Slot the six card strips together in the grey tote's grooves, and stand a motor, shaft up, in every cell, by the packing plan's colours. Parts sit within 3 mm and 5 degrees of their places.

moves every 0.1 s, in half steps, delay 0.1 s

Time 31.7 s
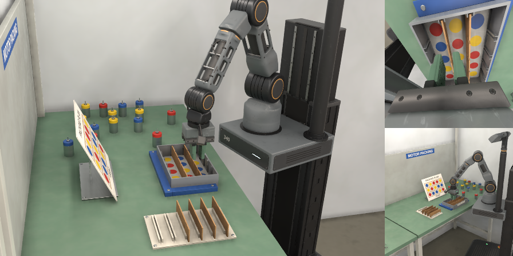C524 R511673582500600500403500474017e548561626

R524500402
R524502402498500501500
R524502402
R522502403
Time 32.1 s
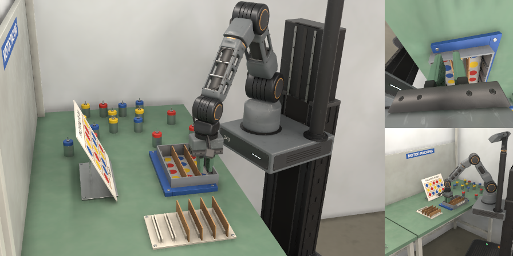C524 R517673560499600500403499474017e548566615

R522502403
R523502405
R523506405
R521512412
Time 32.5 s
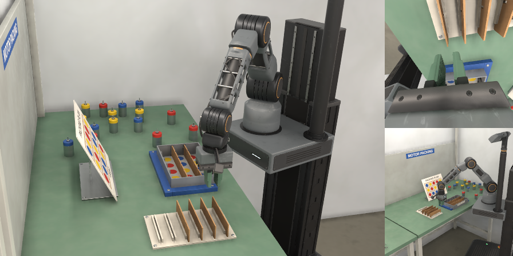C524 R522673539499600500403499474017e549574603

R516524437
R509530463
R503520483
R499506496498500501500
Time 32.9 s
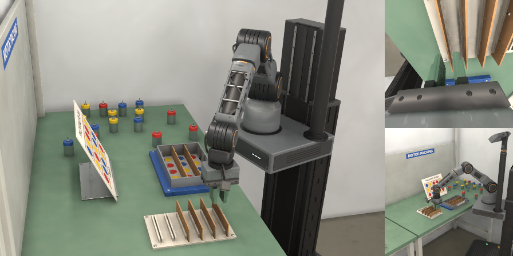C524 R525678526499600500403500474017e549583593

hold
hold
hold
hold
R504510485
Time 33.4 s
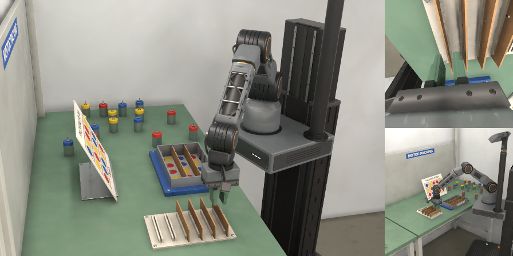C524 R525678526499600499403499474017e549583593

R510520472
R508532476
R503536491499500498500
R501524497
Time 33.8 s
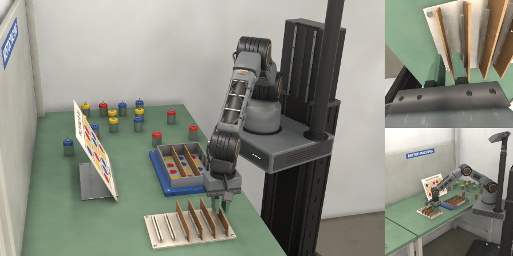C524 R526683522499600500403499474017e549588589

R500508500
hold
R501500502500500500482
R500500500
hold
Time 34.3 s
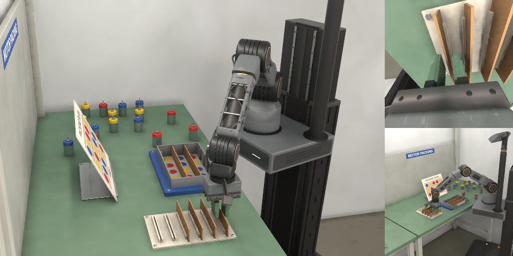C524 R526686522500600499403500475017e549589588

hold
hold
hold
hold
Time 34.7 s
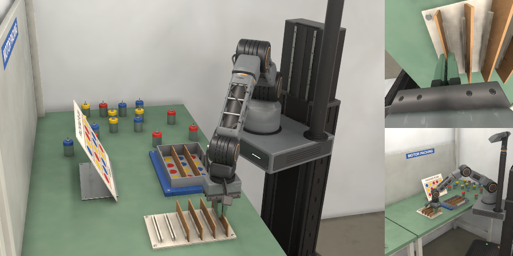C524 R526685521500600499403500475002e549589588

hold
R500472500
R498444501
R497434507500508500500
R494438513501518502500
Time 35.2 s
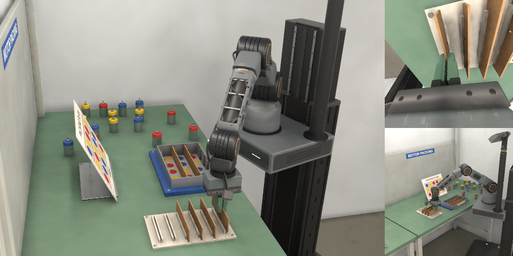C524 R526681521500600499403500474001e550586590

R491452526501526502500
R486472540503532501500
R481486547502536499500
R482494548502536499500
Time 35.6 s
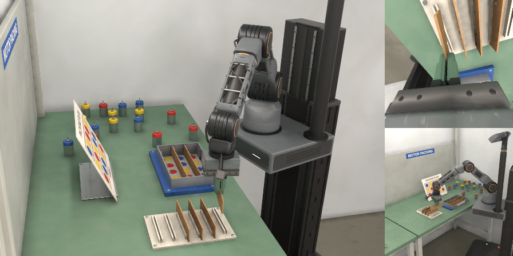C524 R524669527499600500400499493001e550579596

R483498550503536501500
R483500550503536501500
R482500548503536501500
R480498549502536499500
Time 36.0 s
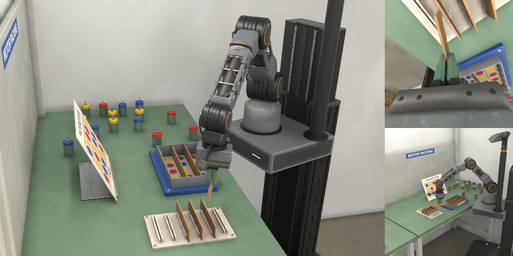C524 R520669538499600501402499521001e549574602

R483498550502536499500
R483500550503536501500
R482500548503536501500
R482500548502536499500
